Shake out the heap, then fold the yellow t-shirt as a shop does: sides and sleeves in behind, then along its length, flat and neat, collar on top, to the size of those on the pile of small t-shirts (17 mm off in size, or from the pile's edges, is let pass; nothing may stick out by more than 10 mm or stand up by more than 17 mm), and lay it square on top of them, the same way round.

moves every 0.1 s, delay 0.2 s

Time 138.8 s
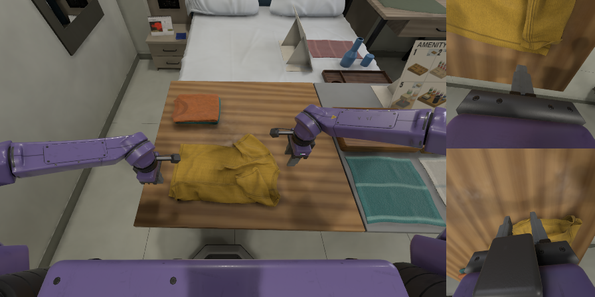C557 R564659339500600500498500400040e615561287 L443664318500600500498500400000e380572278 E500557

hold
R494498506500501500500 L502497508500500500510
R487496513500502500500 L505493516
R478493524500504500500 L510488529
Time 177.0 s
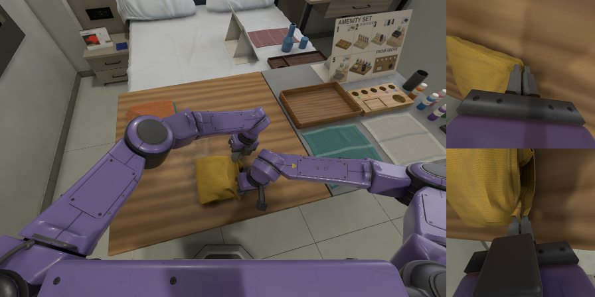C557 R517669310473596500594526524007e611598287 L513669344475597492594526524008e462583306 E500557

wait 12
R499499500 L499499501
R498495500501500499500 L498494501501500499500
R497490500501500498500 L497488501501500498500
R495484500502500498500e496496505 L495483500502500498500
R494479499502500497500e496494507 L493477500502500497500
R492474498503500496500e493492510 L492472499502500497500
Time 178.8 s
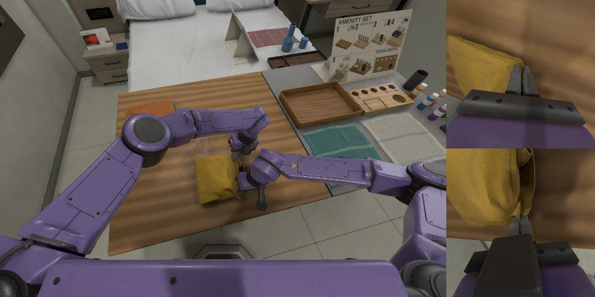C557 R517668310474596501594525524007e610598287 L513668344476597492594525524008e461582306 E500557

R490469498503500496500 L489466498503500496500
R488466497503500495500 L486463498503500495500
R485465497503500495500 L483462497503500495500
R483466497504500495500 L480463497503500495500
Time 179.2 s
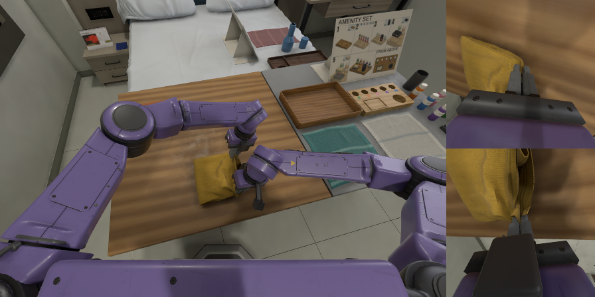C557 R515660309477597504595521525007e608595290 L510660344480598495595521525008e453575308 E500557

R480466497504500495500 L478463496503500495500
R478467497504500495500 L475464496503500495500
R477467496504500494500e470484522 L473465496503500495500
R476468497504500494500e468483521 L472465497503499495500
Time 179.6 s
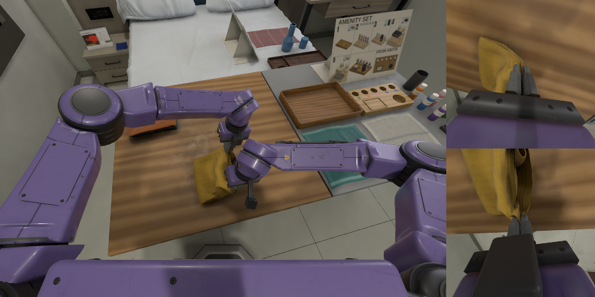C557 R510649308483598508596515525007e603590296 L505648343485599499596515525008e441567309 E500557

R477467498503500494500 L472465498503500495500
R477467500503500495500 L473465499504500495500
R478466501504500495500 L473465501504500495500
R478466503504500495500 L473465503503500495500
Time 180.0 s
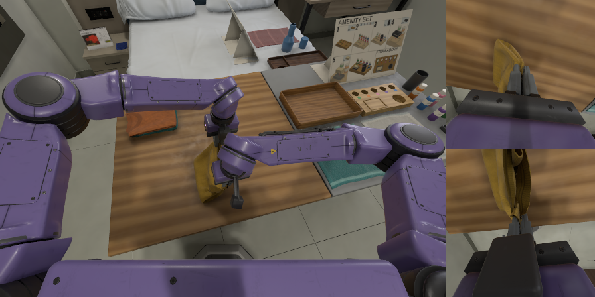C557 R502639308489599512596508526007e593584303 L496637342491600503596508526008e427560307 E500557

R479465505504500495500 L475464505503500495500
R482464507504500495500 L478464506503500495500
R486464508504500495500 L483463508504500495500
R490463509504500495500 L487463509504500495500
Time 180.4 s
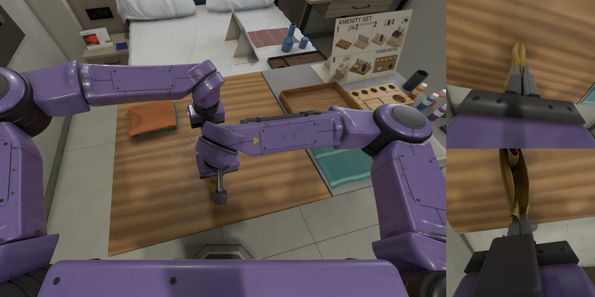C557 R495628308494599516597502526007e582576307 L488625343497600507597501526008e415554303 E500557

R493462510504500495500e482470500 L491462510503500495500
R494461510504500495500e485472499 L493462511503500495500
R495461511504500494500 L494461512503500495500
R495461511504500494500 L495461512504500495500
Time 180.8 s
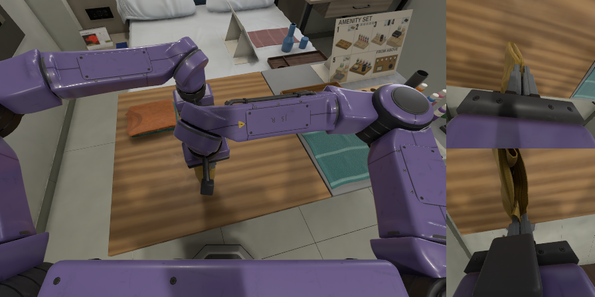C557 R491616311500598520596495526007e575566309 L483614345503599511596495526008e409550298 E500557

R496463510504500495500 L496463511504500495500
R496466509503500496500 L496466510504500495500
R497470508503500496500 L497470509503500496500
R498474508 L498474508502500496500
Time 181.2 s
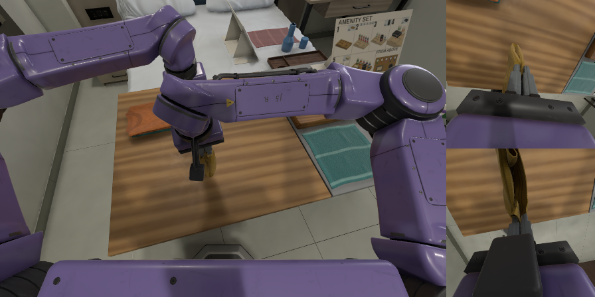C557 R490604315505597524596488526007e570556307 L481601349508599514596489525008e406547295 E500557

R499480506502500497500 L498480507
R499485504 L499485505501500498500
R499490503501500498500 L499490503
L500495502501500499500
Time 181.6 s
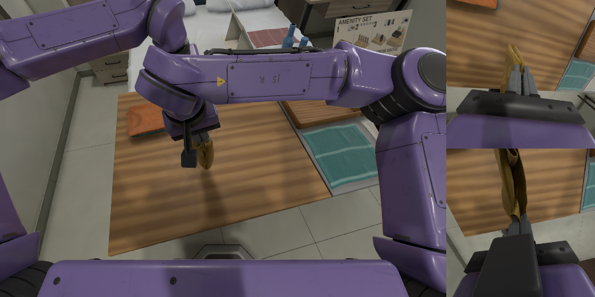C557 R489595317509596527596484525007e568549306 L480593352512598517596484525008e405545294 E500557

hold
hold
hold
hold
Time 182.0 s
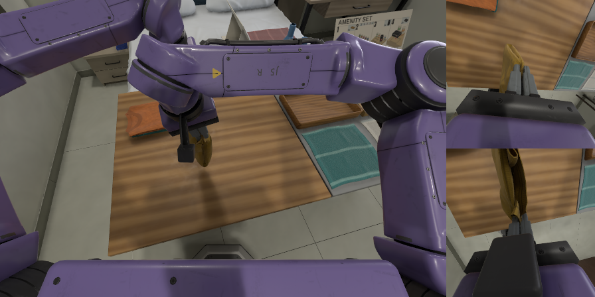C557 R489593318510596527595483525007e567547305 L480590353513598517595483525008e405544294 E500557

hold
hold
hold
hold
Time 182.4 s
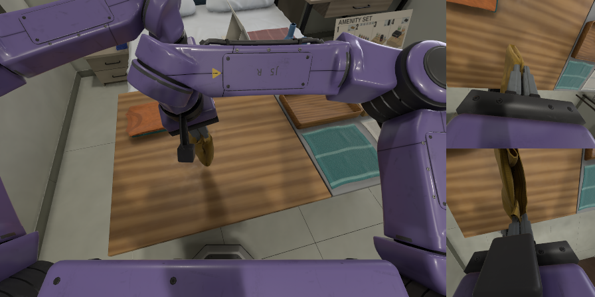C557 R489593318510596528595483525007e567547305 L480590353513598517595483525008e405544294 E500557

hold
hold
hold
hold
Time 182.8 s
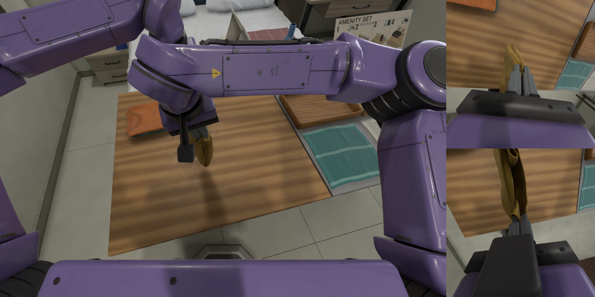C557 R489593318510596528595483525007e567547305 L480590353513598517595483525008e405544294 E500557

B502500503
B508500511
B518500525
R499501502 L498501502 B528501540
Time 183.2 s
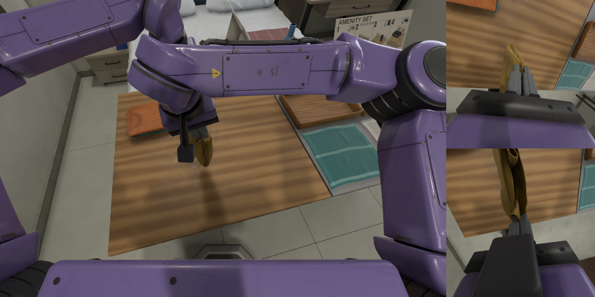C557 R489593318510596528595483525007e567547305 L480590353513598517595483525008e405544294 E500557

B536502553
L496502503500499499500 B543502561
B549503567
B552503573
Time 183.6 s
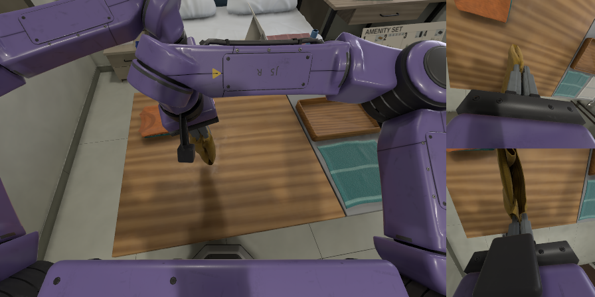C557 R488593318510596528595483525007e566547305 L479590353513598518595483525008e404544294 E500557

R499500500 B552504575
B551504572
B549503568
B544503559
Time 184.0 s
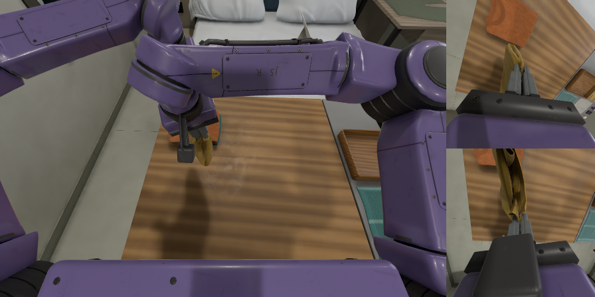C557 R488593318510596527595483525007e566547304 L479590352513598518595483525008e404544293 E500557

L501499499 B537502552
B529502540
B520501527
B509501513
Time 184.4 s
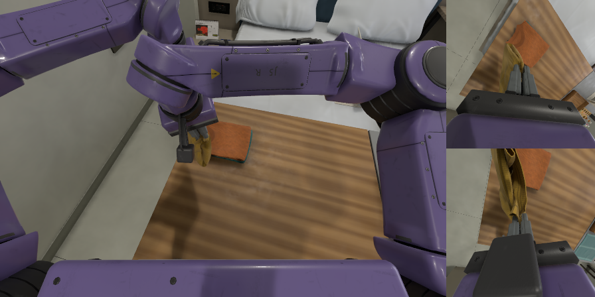C558 R488593318510596527595483525007e567547304 L479591352514598518595482525008e405544292 E500557

R502498497 L503498498
hold
hold
hold
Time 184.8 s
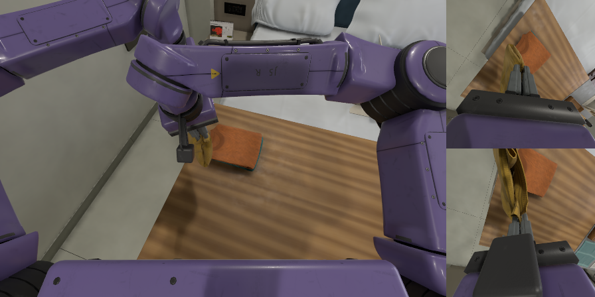C558 R489593318511596527595482525007e567547304 L480590352514597518595482525008e405544293 E500557

R499501502
hold
hold
hold
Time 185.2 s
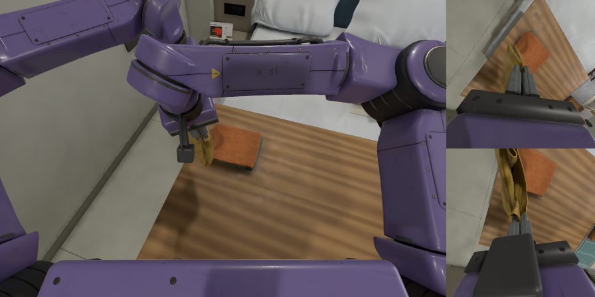C557 R489593318510596528595483525007e567547304 L480590353514597518595482525008e405544293 E500557

hold
hold
B500500500
hold
